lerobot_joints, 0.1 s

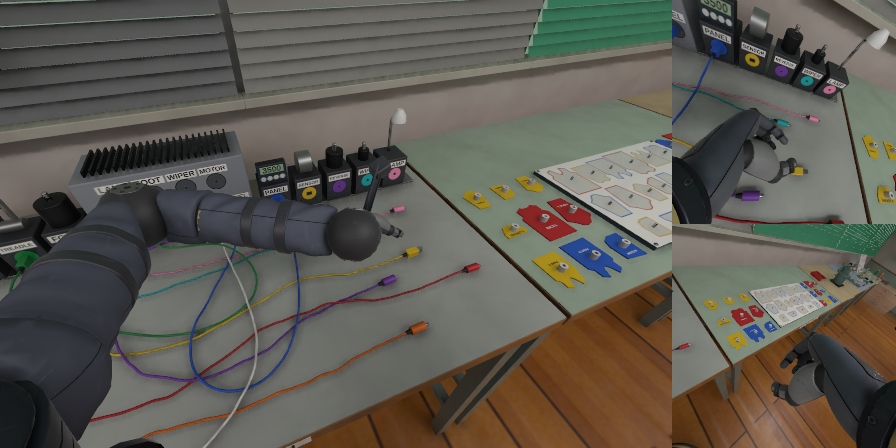R joints 87 86 -46 119 -92 93 -123, 430 -381 1090, 8 24 -97, 94 -34 0, 13, tips 15 27 125, 15 67 126, 7 43 74, -10 40 66, -22 39 60. L joints 76 37 -87 117 -151 85 -12, 582 78 872, 58 -57 -58, -48 -81 33, 13, tips 15 -27 124, 15 -67 126, 6 -44 74, -10 -40 66, -22 -39 59. Torso joints 578. Base. Head 20 43. Camera 128 28 1295, 69 25 -68, 34 -94 0
{"right_j1.pos": 87.0, "right_j2.pos": 85.9, "right_j3.pos": -46.0, "right_j4.pos": 119.0, "right_j5.pos": -92.1, "right_j6.pos": 93.3, "right_j7.pos": -123.2, "right_grip.pos": 14, "right_thumb_x.pos": 14.9, "right_thumb_y.pos": 27.1, "right_thumb_z.pos": 124.6, "right_index_x.pos": 15.0, "right_index_y.pos": 67.1, "right_index_z.pos": 125.6, "right_middle_x.pos": 6.7, "right_middle_y.pos": 43.3, "right_middle_z.pos": 74.0, "right_ring_x.pos": -9.8, "right_ring_y.pos": 40.1, "right_ring_z.pos": 66.1, "right_little_x.pos": -21.6, "right_little_y.pos": 39.2, "right_little_z.pos": 59.7, "left_j1.pos": 75.9, "left_j2.pos": 37.0, "left_j3.pos": -86.9, "left_j4.pos": 117.4, "left_j5.pos": -150.6, "left_j6.pos": 84.7, "left_j7.pos": -11.9, "left_grip.pos": 14, "left_thumb_x.pos": 15.1, "left_thumb_y.pos": -26.8, "left_thumb_z.pos": 124.2, "left_index_x.pos": 15.3, "left_index_y.pos": -66.8, "left_index_z.pos": 125.7, "left_middle_x.pos": 6.2, "left_middle_y.pos": -43.7, "left_middle_z.pos": 74.1, "left_ring_x.pos": -9.9, "left_ring_y.pos": -40.1, "left_ring_z.pos": 65.7, "left_little_x.pos": -21.5, "left_little_y.pos": -39.3, "left_little_z.pos": 59.4, "t1.pos": 577.9, "forward.pos": 0.0, "left.pos": 0.0, "turn_left.pos": 0.0, "pan.pos": 20.0, "tilt.pos": 42.5}

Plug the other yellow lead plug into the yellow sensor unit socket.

{"right_j1.pos": 87.0, "right_j2.pos": 85.9, "right_j3.pos": -46.0, "right_j4.pos": 119.0, "right_j5.pos": -92.1, "right_j6.pos": 93.3, "right_j7.pos": -123.2, "right_grip.pos": 14, "right_thumb_x.pos": 15.0, "right_thumb_y.pos": 27.7, "right_thumb_z.pos": 123.9, "right_index_x.pos": 14.8, "right_index_y.pos": 66.3, "right_index_z.pos": 125.3, "right_middle_x.pos": 6.6, "right_middle_y.pos": 43.4, "right_middle_z.pos": 74.2, "right_ring_x.pos": -9.9, "right_ring_y.pos": 40.2, "right_ring_z.pos": 66.3, "right_little_x.pos": -21.4, "right_little_y.pos": 39.2, "right_little_z.pos": 59.7, "left_j1.pos": 77.7, "left_j2.pos": 32.8, "left_j3.pos": -90.1, "left_j4.pos": 114.6, "left_j5.pos": -152.1, "left_j6.pos": 85.6, "left_j7.pos": -17.6, "left_grip.pos": 14, "left_thumb_x.pos": 15.2, "left_thumb_y.pos": -26.6, "left_thumb_z.pos": 124.2, "left_index_x.pos": 14.8, "left_index_y.pos": -66.7, "left_index_z.pos": 125.8, "left_middle_x.pos": 6.1, "left_middle_y.pos": -43.8, "left_middle_z.pos": 74.3, "left_ring_x.pos": -9.9, "left_ring_y.pos": -40.0, "left_ring_z.pos": 65.6, "left_little_x.pos": -20.9, "left_little_y.pos": -39.4, "left_little_z.pos": 58.8, "t1.pos": 578.0, "forward.pos": 0.2, "left.pos": 0.0, "turn_left.pos": 0.0, "pan.pos": 20.0, "tilt.pos": 42.5}
